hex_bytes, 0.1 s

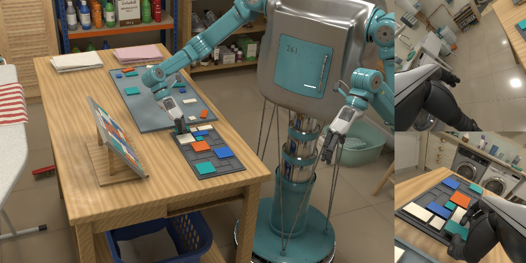R -27 910 1437, 29 95 11, 36 0 -93, 11, tips 18 28 107, 18 64 108, 7 45 63. L 434 776 1140, 1 100 2, 62 -3 78, 96, tips 15 12 123, 21 -106 124, 4 -106 125. Base. Camera 1782, 2 54 84, 100 -3 0

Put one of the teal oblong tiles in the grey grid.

7EF8078117F580F80DFFF800800800800800800800800800800800800800800800000800800800800800800800800800800800800
